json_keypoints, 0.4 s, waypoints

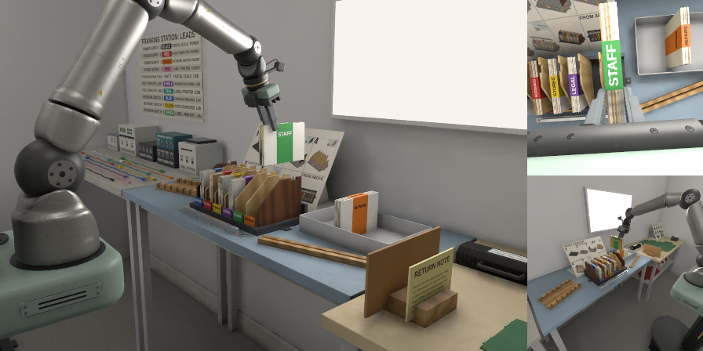R 660 140 1105, 38 1 -93, 4 -100 0, 23. Base. Camera -140 -875 1238, 59 78 -21, 80 -61 0
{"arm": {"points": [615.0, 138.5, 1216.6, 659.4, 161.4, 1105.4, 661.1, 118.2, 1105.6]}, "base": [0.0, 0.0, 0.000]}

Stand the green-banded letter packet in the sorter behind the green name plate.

{"arm": {"points": [590.3, 200.6, 1165.1, 635.3, 212.2, 1054.0, 636.0, 192.0, 1054.1]}}
